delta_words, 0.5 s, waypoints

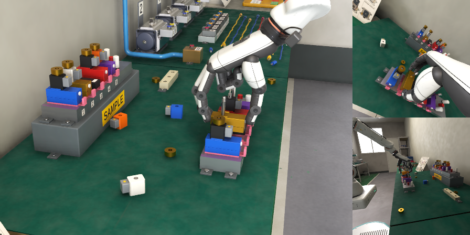R 125 417 936, 1 100 0, -97 1 25, 71, tips 21 21 177, 34 114 178, 9 114 178, -14 60 80, -31 60 72. Base. Camera 517, 1 41 91, 100 -2 0

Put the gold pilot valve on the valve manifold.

R left 1 down 10 away 1 tipaway 0 close 15t503539491i499480497m499479495r500500500l501499500 B500500500
